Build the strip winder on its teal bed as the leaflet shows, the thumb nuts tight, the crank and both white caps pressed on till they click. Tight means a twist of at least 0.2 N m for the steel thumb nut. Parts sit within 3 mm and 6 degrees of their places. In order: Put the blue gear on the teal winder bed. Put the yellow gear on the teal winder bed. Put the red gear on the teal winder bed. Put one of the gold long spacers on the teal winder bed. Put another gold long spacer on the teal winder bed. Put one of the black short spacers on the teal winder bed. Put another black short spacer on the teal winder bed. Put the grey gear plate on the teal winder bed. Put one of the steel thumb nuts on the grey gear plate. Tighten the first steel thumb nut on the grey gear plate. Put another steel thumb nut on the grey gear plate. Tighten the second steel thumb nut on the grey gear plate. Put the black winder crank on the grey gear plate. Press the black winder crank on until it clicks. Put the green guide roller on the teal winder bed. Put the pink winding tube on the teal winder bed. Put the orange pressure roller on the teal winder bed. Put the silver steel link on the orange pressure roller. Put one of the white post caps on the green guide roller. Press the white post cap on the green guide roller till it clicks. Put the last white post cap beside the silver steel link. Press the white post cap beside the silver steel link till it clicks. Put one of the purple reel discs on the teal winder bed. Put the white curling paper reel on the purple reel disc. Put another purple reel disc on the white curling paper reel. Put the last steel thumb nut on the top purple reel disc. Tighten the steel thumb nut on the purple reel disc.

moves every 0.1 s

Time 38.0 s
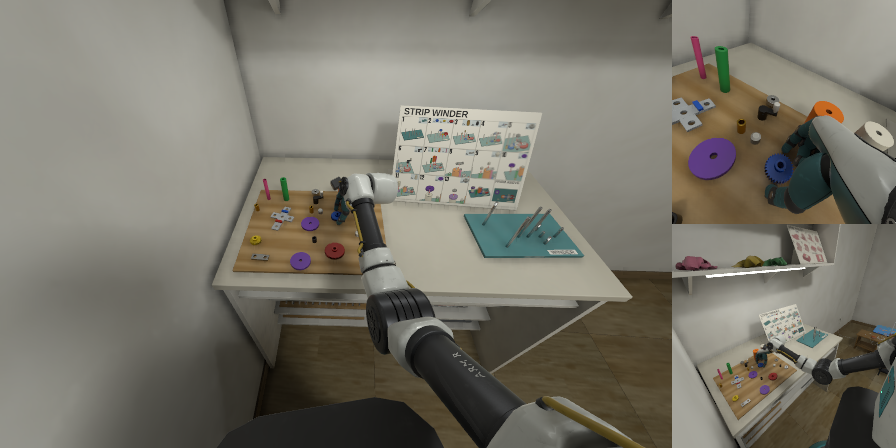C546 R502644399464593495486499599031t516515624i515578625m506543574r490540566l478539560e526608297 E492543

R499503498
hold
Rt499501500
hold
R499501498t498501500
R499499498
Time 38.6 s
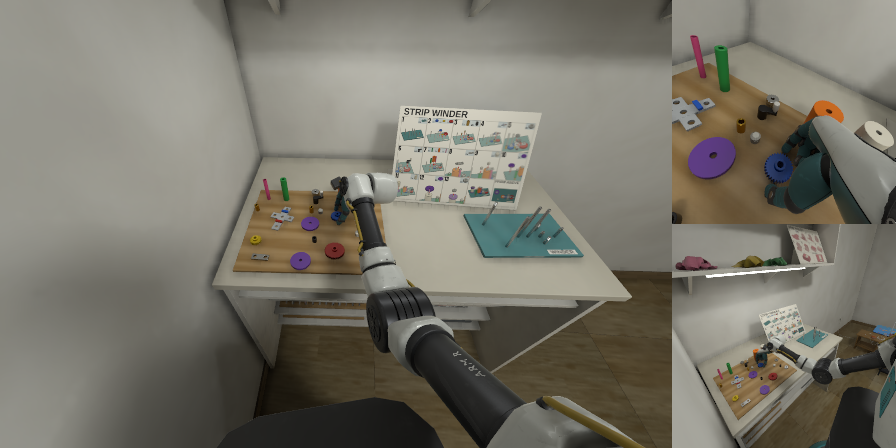C546 R502644399464593495486500599030t516515624i515578625m506543574r490540566l478539560e526608298 E492543

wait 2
Rt498501500
hold
Rt499505500i500496501
hold
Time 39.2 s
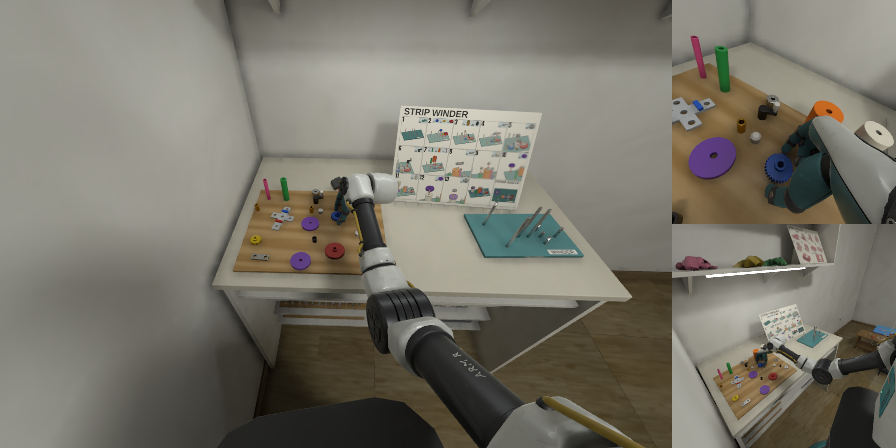C546 R502644399464593495486500599030t516516624i515577625m506543574r490540566l478539560e527608298 E492543

Ri500496500
R499499499t499505500i499494500
Rt499505500
Rt499505500i500495500
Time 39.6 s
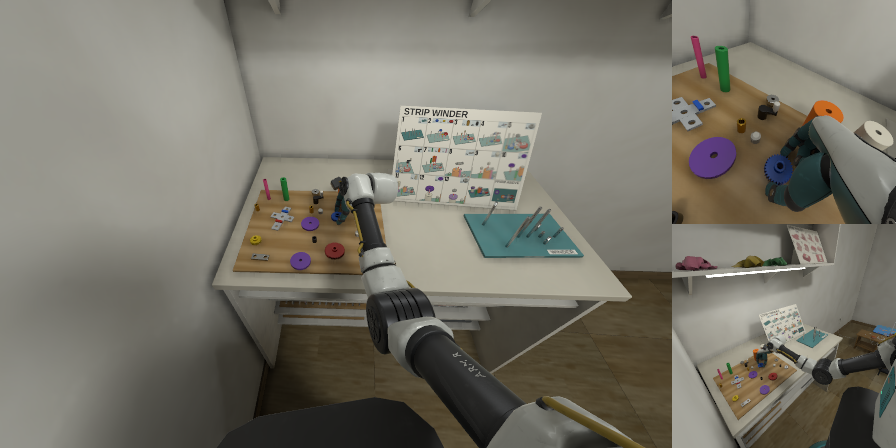C546 R502644399464593495486500599025t516518625i515572626m506543574r490540566l478539560e526608298 E492543

Rt499506500i500493500
Rt499506500i500493500
Rt500504499i501496499
Rt500509498i501492498m500500498r500500498l501500498
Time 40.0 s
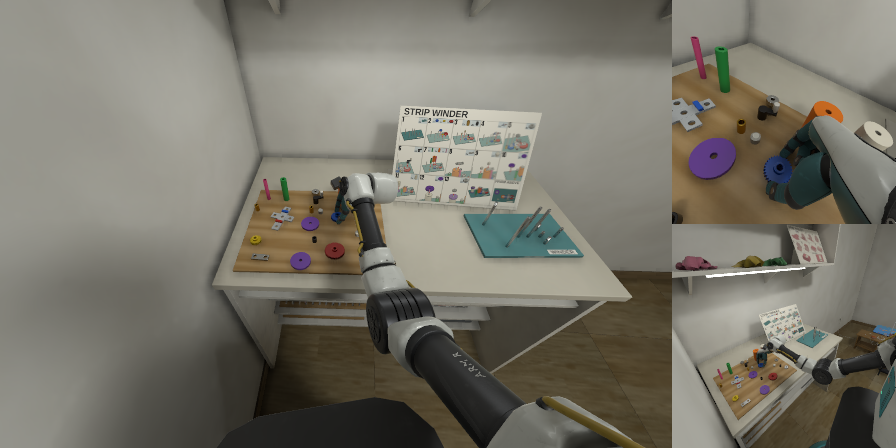C546 R502644399464593495486500599022t515519625i515569626m506543574r490540566l478539560e526608298 E492543

Rt500511497i501490497m500500497r500500497
Rt500511498i501491498m500500497l501500497
Rt500511498i501491498m500500497r500500497l501500497
Rm500500497r500500497
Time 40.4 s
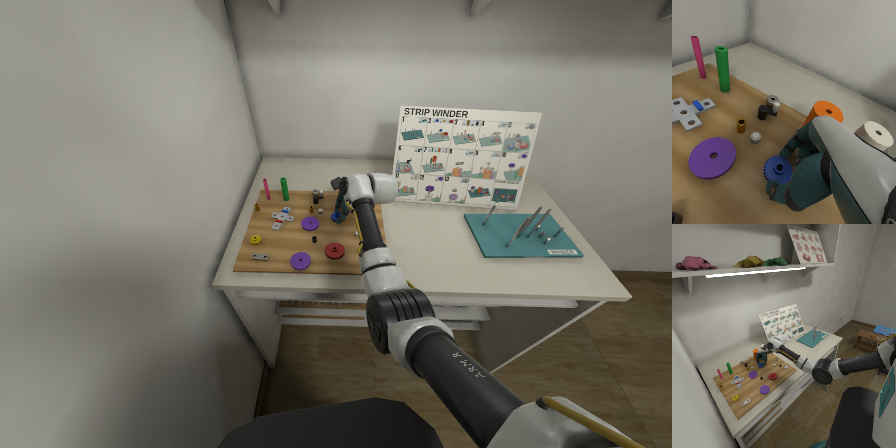C546 R502644399464593495486500599021t516520624i515568626m506544571r490540563l479539557e526608297 E492543

Rm500500497r500500497l501500498
Rm500500497r500500497l500500498
hold
Rm500500497r500501497l500500498
hold
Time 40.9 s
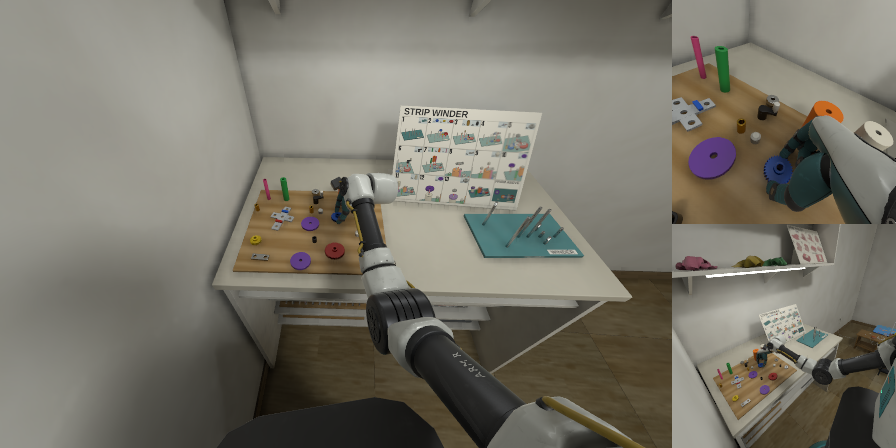C546 R502644399464593495486500599022t516520624i515568626m507544566r490541558l479539553e526608297 E492543

R499496499m500500497r500501498l500501498
R499483499
R502467498t500510499i501492498m500501498r499501499l500501499
R512460497500502500500t501507499i501494499m500501500l500501500
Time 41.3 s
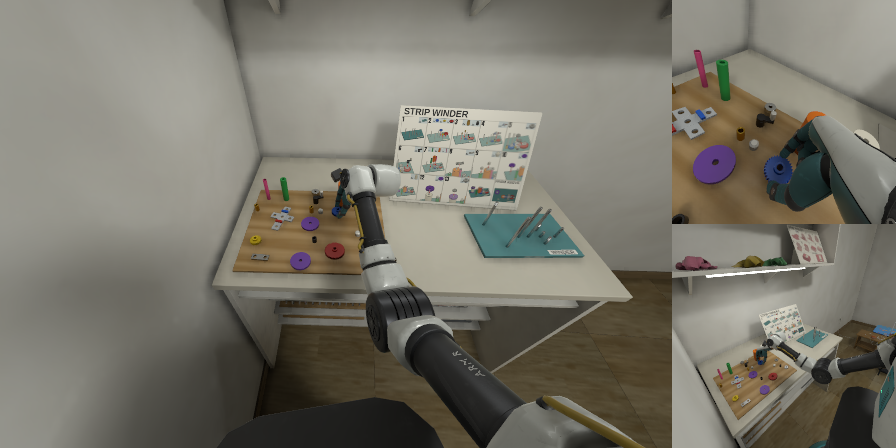C546 R503636398464593496486500599022t515520625i515568626m507544563r490541557l478540552e526608298 E492543

R525464495500503500500i501495499m500500502r500501501l500501501
R538474493500504500500i501494499m500500503r500500502l500500502
R547484491500505500500m500500503r500500503
R553488490499506500500
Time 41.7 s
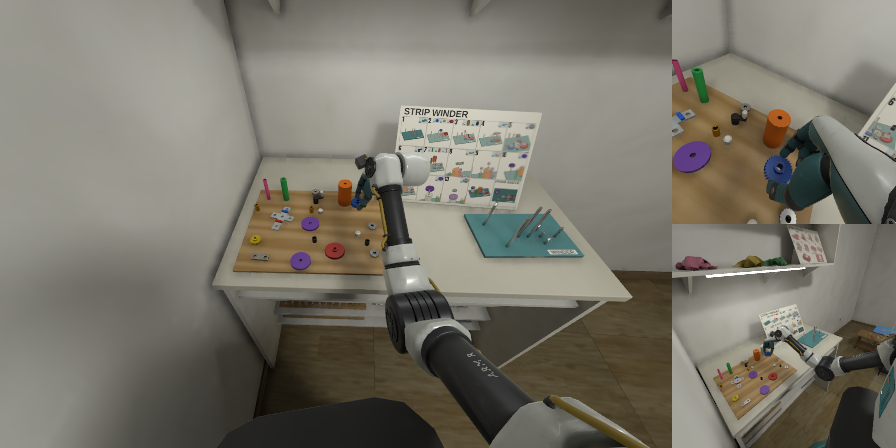C546 R520627396464593498493499600022t516520624i515569626m507544566r490542559l478541554e535610298 E492543

R553490490499506500500
R553490491500506500500
R553491490500506500500
R552490491500506500500
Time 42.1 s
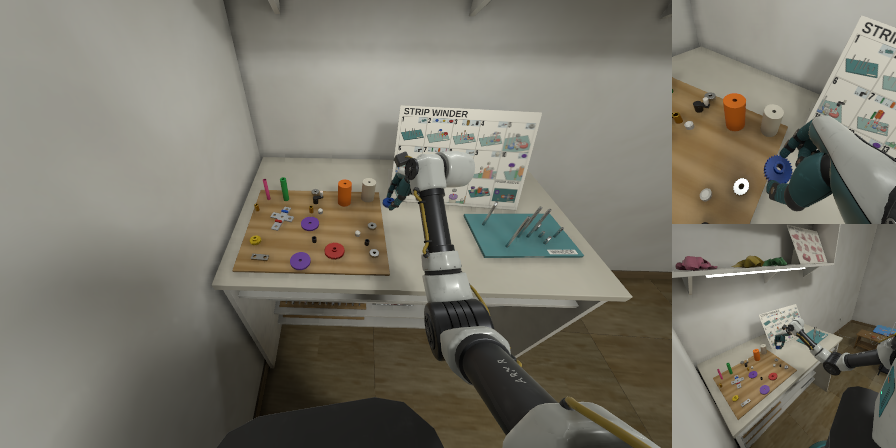C546 R542623392464593501503500600022t516520624i515569626m507544567r490542560l478541554e552612295 E492543

R552490491500506500500
R552490491500506500500
R553490490500506500500t500506499m500499501l501500501
R553490490500506500500
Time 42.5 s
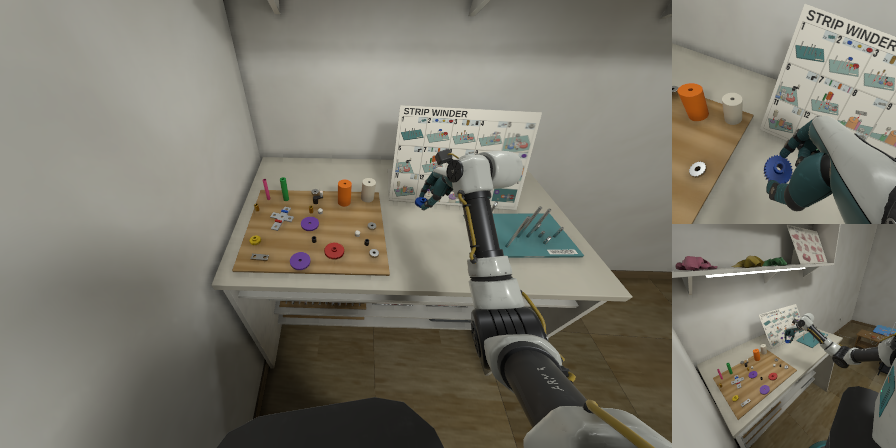C546 R564620389464593504511500599022t516520624i515569626m507544567r490542560l479540554e570611291 E492543

R553490490500507500500
R553490490500507500500
R553490490500506499500
R552490491500506499500
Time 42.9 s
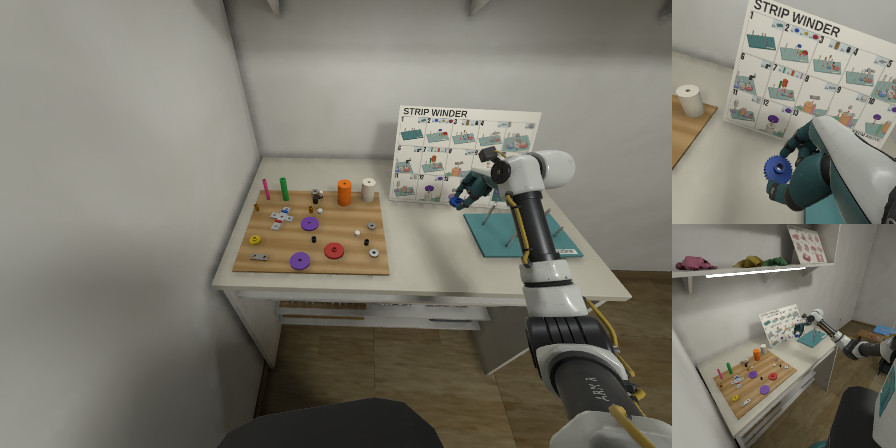C546 R587616385465593507520500598021t515520624i515569626m507543568r490542560l479541555e588605285 E492543

R552490491500506500500
R552490490500506500500
R553490490500507500500
R552490490500507500500
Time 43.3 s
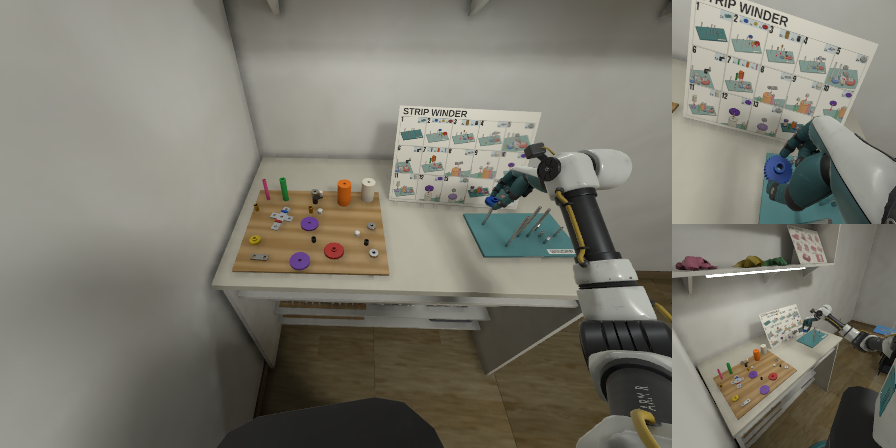C546 R609613382466593510529500596021t515520624i515569626m507543568r490542560l479541555e601596279 E492543

R553490490500506500500
R552490490500506499500
R552490491501507499500
R552490491501507500500
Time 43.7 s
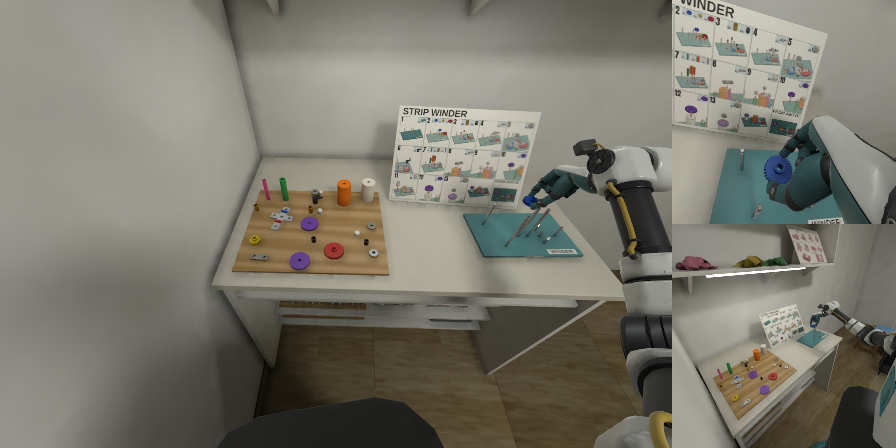C546 R628610379467593513537500593021t515520624i515569626m507543568r490542560l479541555e607587277 E492543

R549491490500506500500
R530493493
Rt501508499i501492498m500501500
Ri501491498m500501499r500500499l500500499
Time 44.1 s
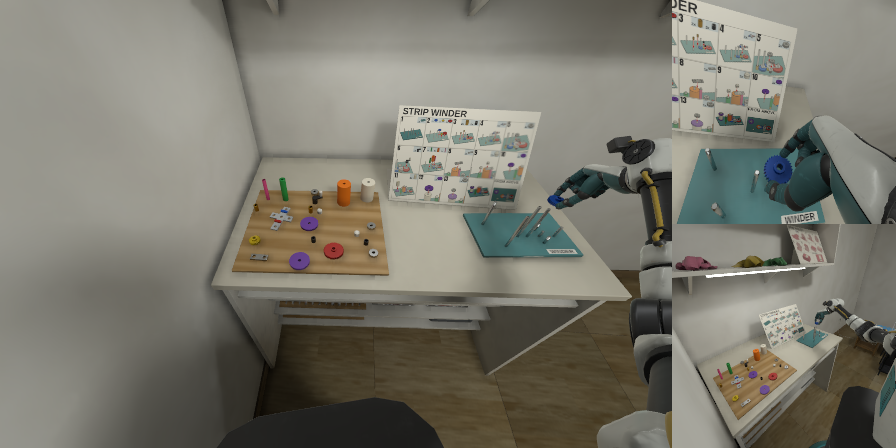C546 R642608377467593515542500591022t515520624i515569626m507544567r490542560l479541555e608582280 E492543

Rt501506499i501494498
hold
R499498498i500494499m500500501l500500501
Rr500500501
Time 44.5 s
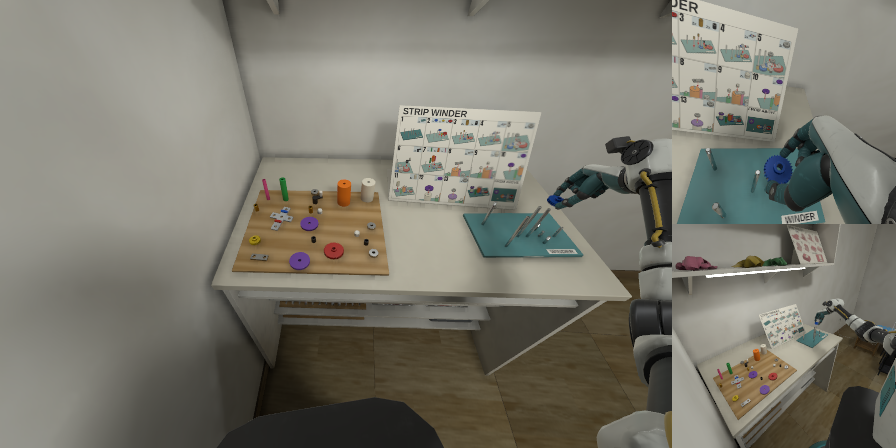C546 R642608377467593515542500591022t516520624i515569625m507544567r490542559l478540554e608582280 E492543

R499497497
hold
hold
hold
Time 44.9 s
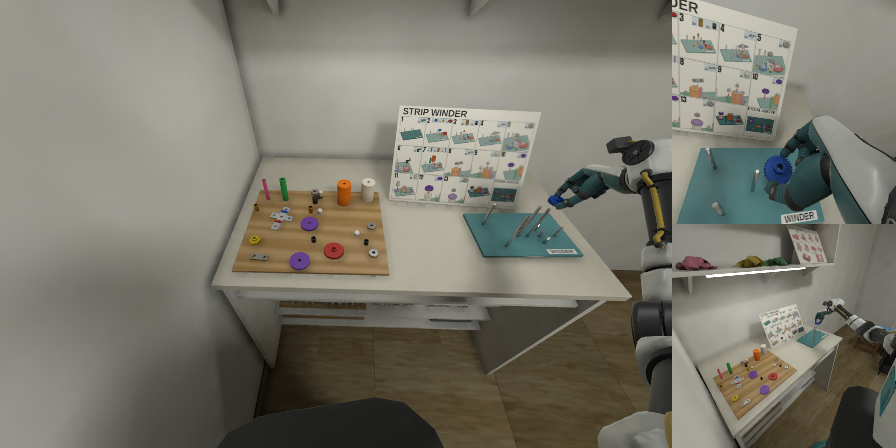C546 R642608377467593515542500591022t516520624i514569626m507544567r490542560l478541555e608582279 E492543

R499502502
R500507504501501500500
R499509503
R499508500
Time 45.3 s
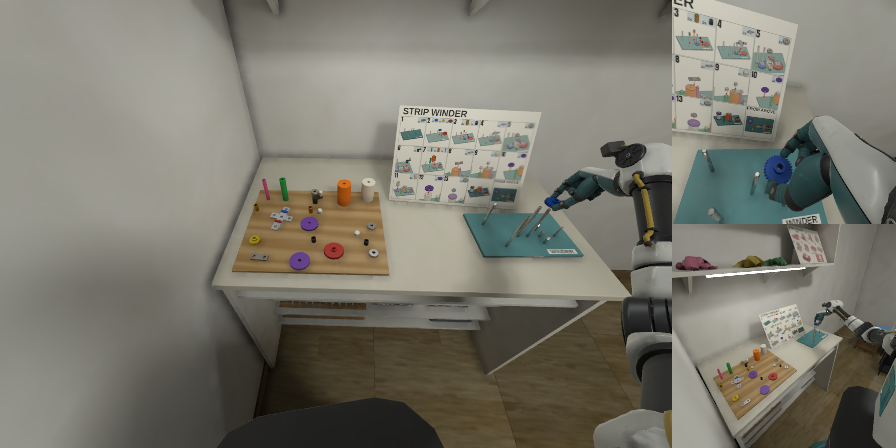C546 R643612378467593516542500591022t516520624i514569626m507544567r490542560l478541555e607583281 E492543

R498507498500500499500
R499506498
R499505498
R498505498
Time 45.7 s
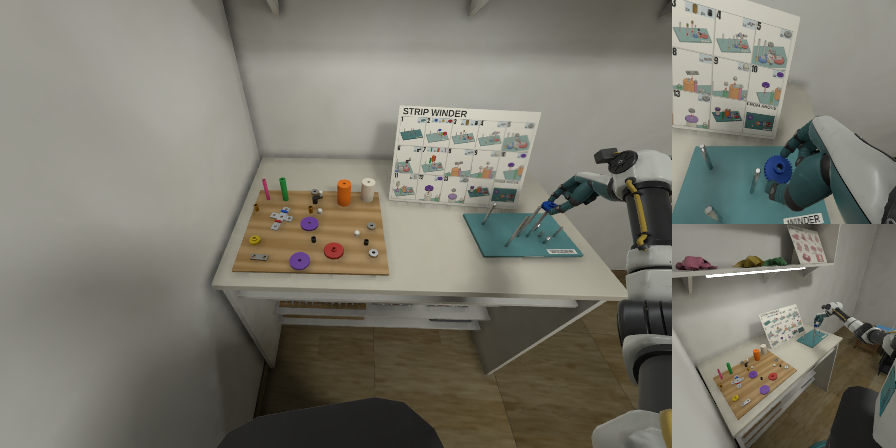C546 R643615378468593516542499591022t516520624i514569626m507544567r490542560l478541555e606584281 E492543

R498503498
hold
hold
hold
hold
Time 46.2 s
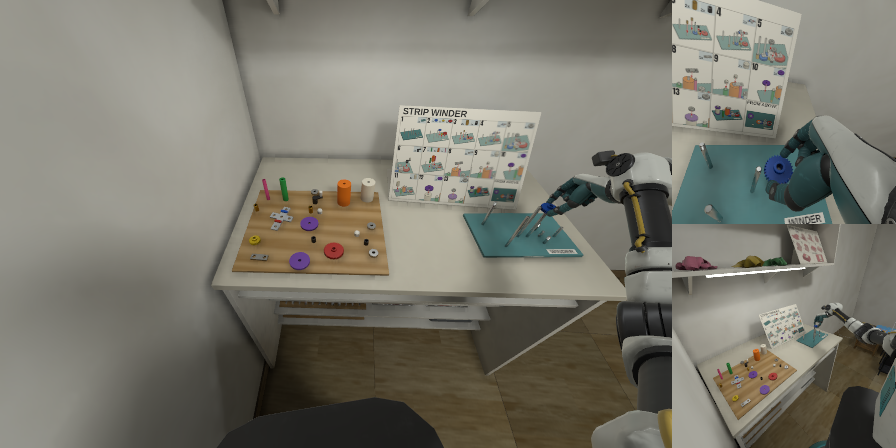C546 R643616378468593516542499591022t516520624i514569626m507544567r490542560l478541555e606585280 E492543

Rt499506500i501493499
hold
hold
R498498498
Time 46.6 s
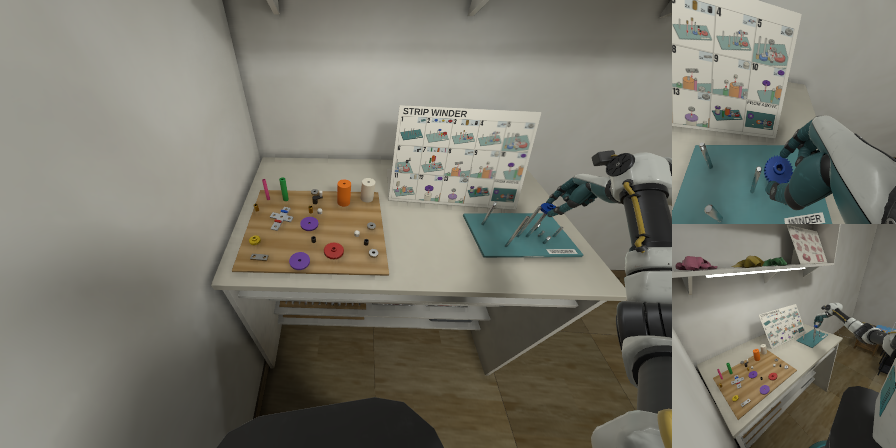C546 R642616378468593516542499591022t515520625i515569626m507544567r490542560l478541555e606585280 E492543

hold
hold
R499509498
R498521498
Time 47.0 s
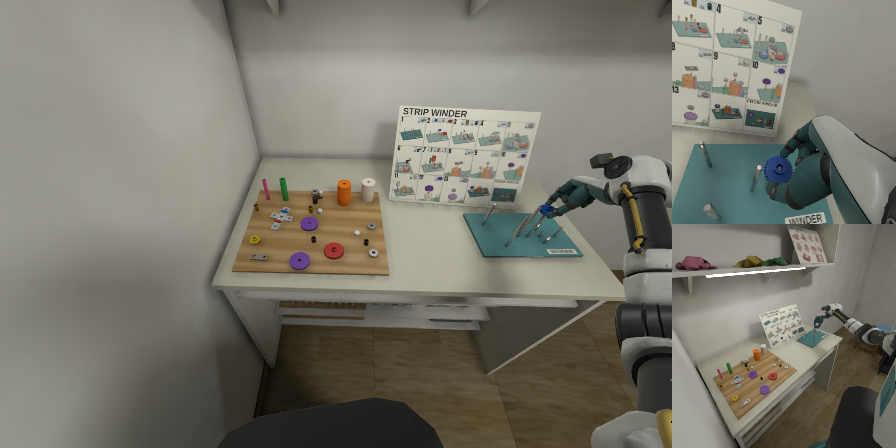C546 R643619378468594516542499591022t514520625i515569626m507544567r490542560l478541555e606585280 E492543

R498528498t502507499
R498528498
R498528498t502506499
R498528498
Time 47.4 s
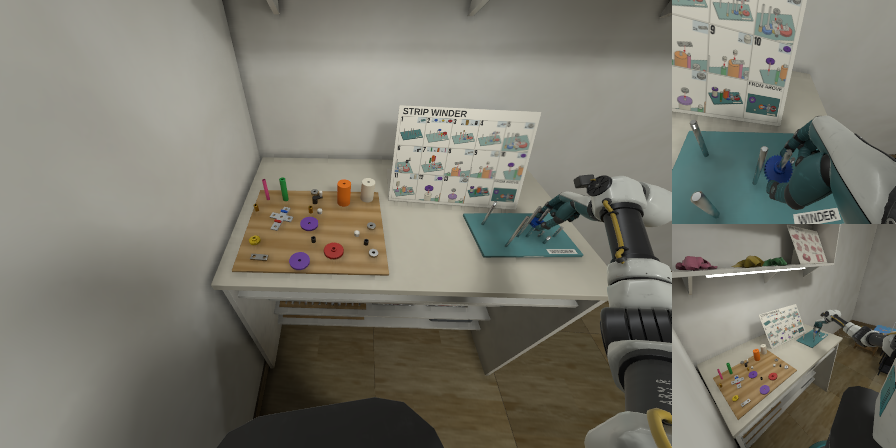C546 R642631378468593516542499591022t515520625i514569626m507544567r490542560l478541555e604589280 E492543

R498527498500500500500t501506499i501492498
R498525498t500507499i501491498r500500499l501500499
R498518498t501508499m500500499
R498510498t501509498i502490497m500500498r500500498l500500498
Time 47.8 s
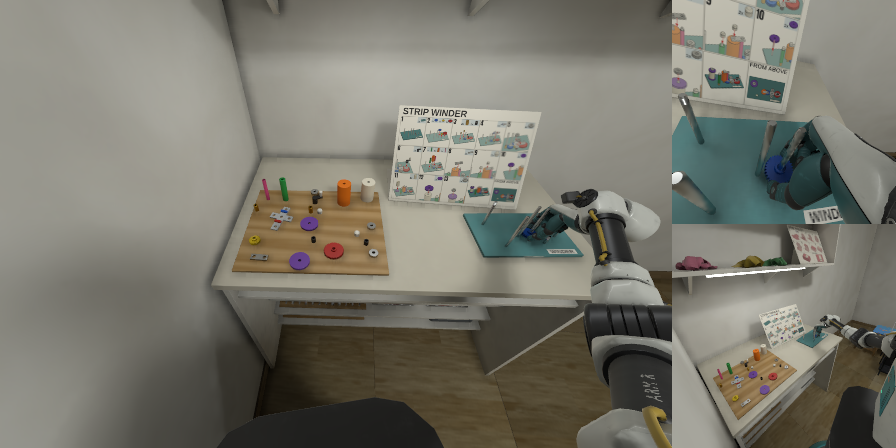C546 R642641378468593515542500591021t515521625i514569626m507544567r490542560l479540554e601591283 E492543

R498503498t501510498i502489497m500500497r500501497l500501498
Rt501507498i501492498
Rt501505499i501494499m499500500r499500500l501500500
Rm500500502r500499502l501499501
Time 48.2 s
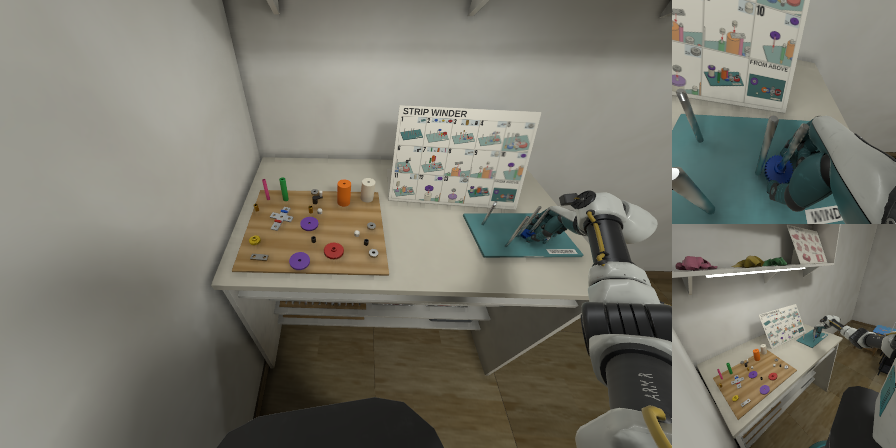C546 R642642378468593515542500591022t515520624i515569625m506544565r490542558l479541552e600591283 E492543

Rt501504500i501495500
Rt500502500i500498500m501500500r500500499l500501500
Rt500499500i500501500m500500498l500501499
Rt500497500i500503500
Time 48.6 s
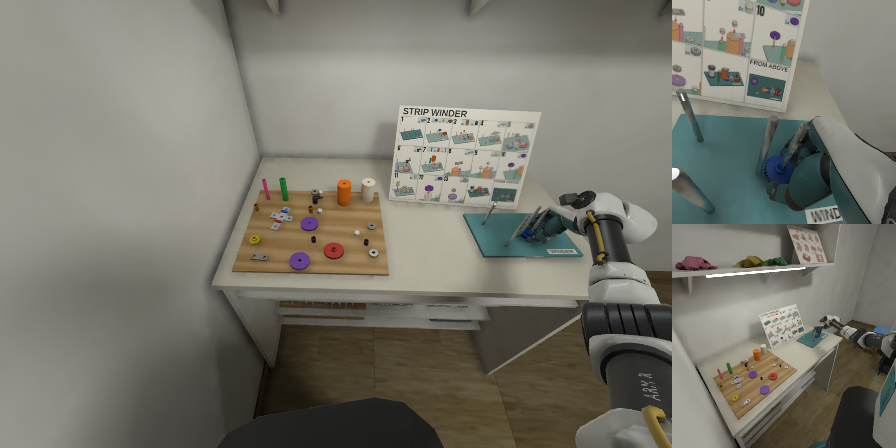C546 R642642378468593515542500591023t515519625i515571626m507544565r490542558l478541552e600591283 E492543

Rt500496500i500503500r500501499
Rt500498500
Rt500500499i500503500m500499504r500500502l500499502
Rt500501500m500500506l500500503
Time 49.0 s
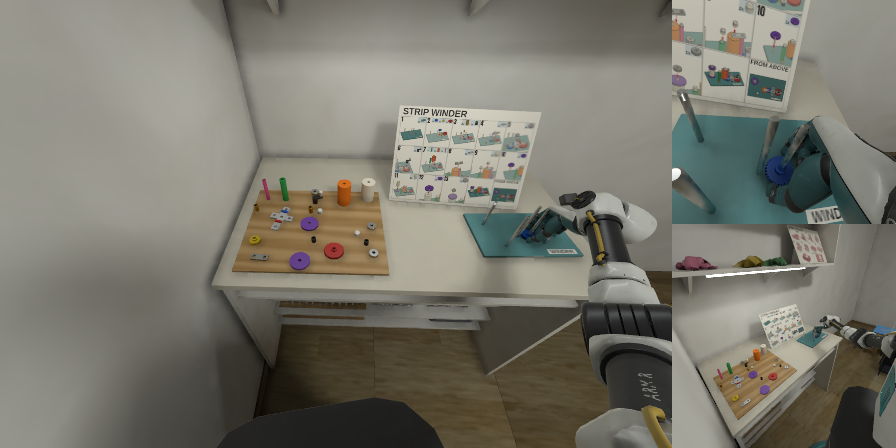C546 R642642378468593515542500591027t515517624i515574626m507543566r490542558l478541553e600591283 E492543

Rt500501500m500499507r500498506l500499504
Rm500500506
R499495498r500500503
R499481498r500500502l500500502
